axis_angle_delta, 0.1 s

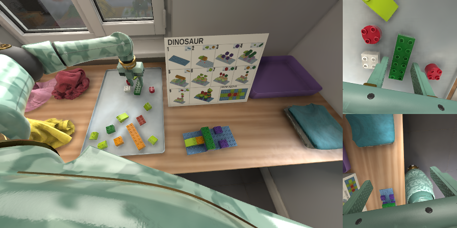R 417 -488 356, 0 0 -100, -85 -53 0, 110. L 539 337 45, 0 -1 -100, 27 -96 1, 43. Base. Camera 175 20 508, 46 15 -87, 31 -95 0

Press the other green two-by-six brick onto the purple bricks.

right position: 0.0 0.0 0.0
left position: 0.2 -0.1 -1.1; rotation: -0.72 -0.18 -0.67 0.6
base: 0.0 0.0 0.0
